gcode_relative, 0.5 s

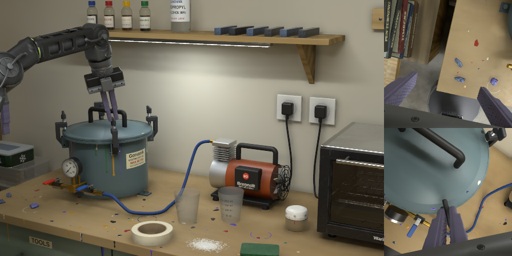R 677 -190 281, 27 0 -96, 69 -70 19, 8. L 549 199 226, 0 0 -100, 0 -100 0, 110. Camera -784 -1292 663, 85 48 -23, 49 -87 -1

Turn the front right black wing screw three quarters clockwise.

T1 G91 G1 X-0.8 Y0.3 Z4.0 A-0.1 B0.0 C-0.3 S20.2
T2 G91 G1 X0.3 Y0.3 Z-0.2
